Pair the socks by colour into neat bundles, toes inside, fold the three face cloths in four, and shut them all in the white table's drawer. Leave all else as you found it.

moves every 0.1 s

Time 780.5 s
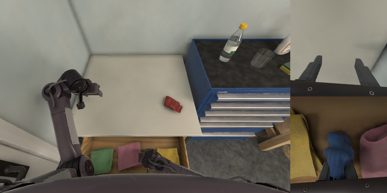C555 R506722295500597523400499500017e575624244 L433648357500593537400500499066e447622261 E500554

R500504494491500500500
R500503495493500500500
hold
hold
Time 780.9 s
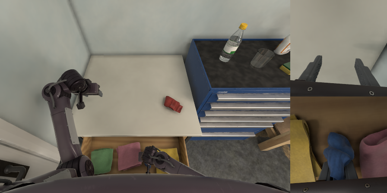C555 R506723293500599514400499500017e572625242 L433648357500593537400500499066e447622261 E500554

R500499499
hold
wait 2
R501502498
R502503497499500500511
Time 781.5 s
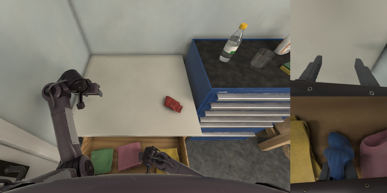C555 R506724293499599514400500500017e572625242 L433648357500593537400500499066e447622261 E500554

hold
R501500499499500500500
hold
hold
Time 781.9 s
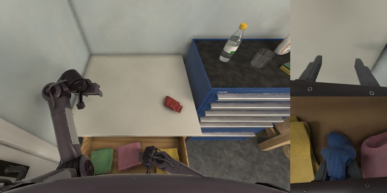C555 R506724292500599512400500500028e572625242 L433648357500593537400500499066e447622261 E500554

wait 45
R500500499500500500514
R500499499
R500498500500500500528
R501498500
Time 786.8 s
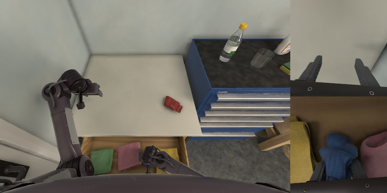C555 R506724292500599512400500500045e572625242 L433648357500593537400500499066e447622261 E500554

R501498499500500500521
R501497499
R500496499
hold
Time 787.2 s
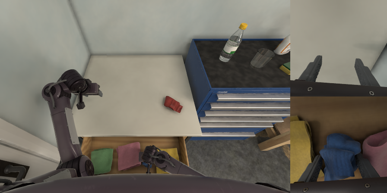C555 R506723292500599512400500500066e572625241 L433648357500593537400500499066e447622261 E500554

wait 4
R500500500
hold
hold
R501499500
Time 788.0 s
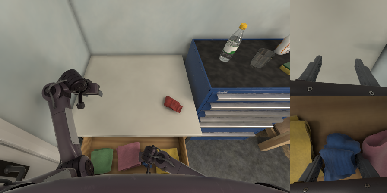C555 R506723293500599512400500500066e572625241 L433648357500593537400500499066e447622261 E500554

hold
hold
R500499499
R500496499
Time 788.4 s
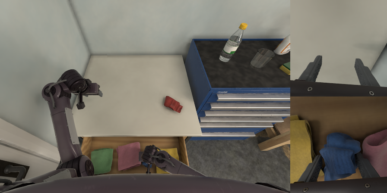C555 R506723293500599512400500500066e572625241 L433648357500593537400500499066e447622261 E500554

R500492499501500500503
R501489499
R501488499500500500505
R501487500
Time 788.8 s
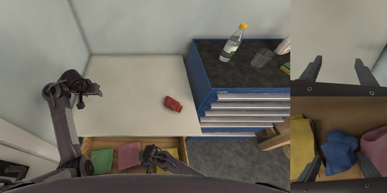C555 R506718293500599512400500500071e574625240 L433648357500593537400500499066e447622261 E500554

R500486500
R500485499
R500484499
R501482499
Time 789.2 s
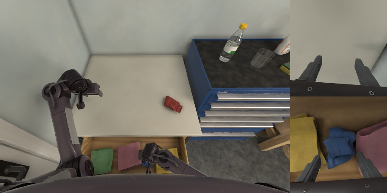C555 R506711293500599512400500500071e576624238 L433648357500593537400500499066e447622261 E500554

R501481498
R500479497
R500479497
R501487499
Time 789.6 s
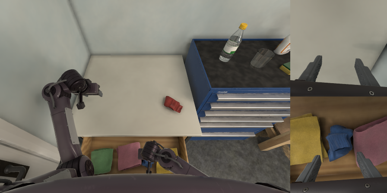C555 R506702292499599512400499500071e578624236 L433648357500593537400500499066e447622261 E500554

hold
hold
R500500499
R500497499
R502484500502500500500
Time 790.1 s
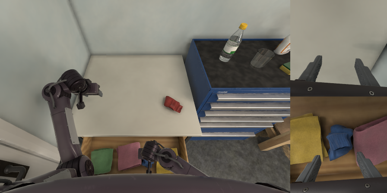C555 R506702292500599512400500500071e578624235 L433648357500593537400500499066e447622261 E500554

R504470501503500500500
R505465501504499500500
R506466503504498499505
R507467507504494499500
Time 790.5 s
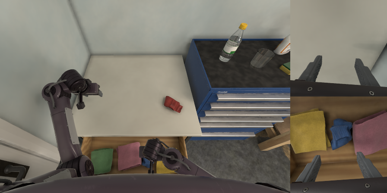C555 R508688293500598518400500498071e583622234 L433648357500593537400500499066e447622261 E500554

R508468511504491498508
R510470515504490497500
R511471519504490497506
R512472522504490498500
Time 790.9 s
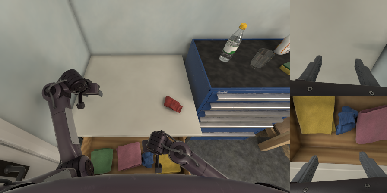C555 R513674300500597524401504484083e585621233 L433648357500593537400500499066e447622261 E500554

R512474523504491498500
R508484514503495498500
R503495504
hold
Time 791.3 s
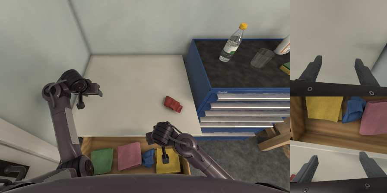C555 R516667307500596528403507475083e583622232 L433648357500593537400500499066e447622261 E500554

R500500499500500500500
hold
hold
R508494512500494499500
R516488525499488498503
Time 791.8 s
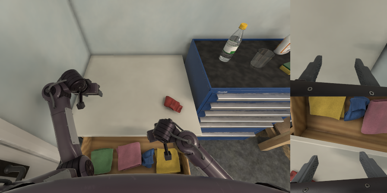C555 R518665311499596527405508469083e580623231 L433648357500593537400500499066e447622261 E500554

R519487529498486498500
R519489529498487498500
R518491529498487497500e459506512
R516493527499487497500e467504519
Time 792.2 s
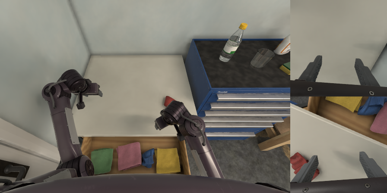C555 R526661324497597523414509450083e561626230 L433648357500593537400500499066e447622261 E500554

R510496516e484501513
R504498505500498499500e500500505
R501499499500499500505e506500501
R505498508500496499500e498500507
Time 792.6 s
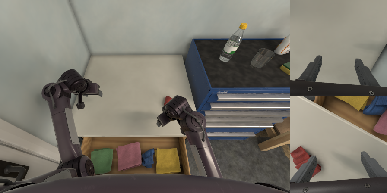C555 R528661327497597523417510445088e558626232 L433648357500593537400500499066e447622261 E500554

R511497521499491498500e487500520
R509497521499492499500e488500519
R504498509e498500508
Re505500501
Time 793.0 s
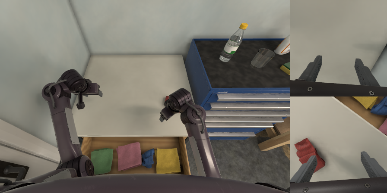C555 R531660333496598521422510438088e554626237 L433649357500593537400500499066e447622260 E500554

R503499504500497499500
R508500517498493499500
R512500528497490499503
R512501532496489499500
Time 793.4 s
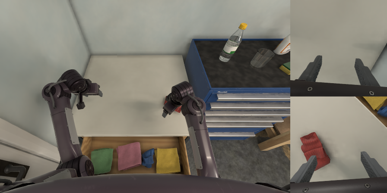C555 R534660343495598517430509429088e551626245 L433648357500593537400500499066e447622261 E500554

R511502532495490499505
R511503532495490499500
R511504531496490499507
R510505532496490499500
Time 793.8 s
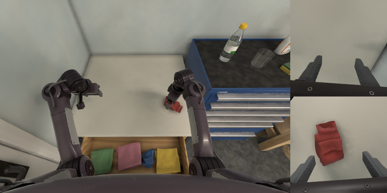C555 R539662357494600508442504418095e549621262 L433648357500593537400500499066e447622261 E500554

R508505526497492499500
R504502513498496499500
hold
hold
